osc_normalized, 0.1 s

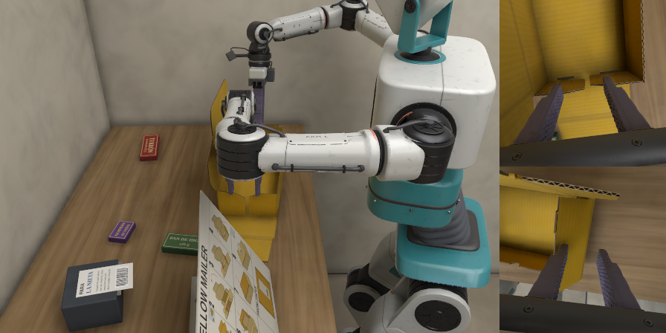R 488 -230 153, -3 19 -98, 16 -97 -19, 43. L 447 41 90, 3 -8 -100, -98 -17 -1, 59. Base. Camera 110 992 804, 27 -80 -54, -95 -30 -3

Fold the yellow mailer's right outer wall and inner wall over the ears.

[-0.011, 0.063, -0.050, 0.018, 0.005, 0.000, -0.15, 0.000, 0.000, 0.000, 0.000, 0.000, 0.000, 0.07, 0.000, 0.000, 0.000]
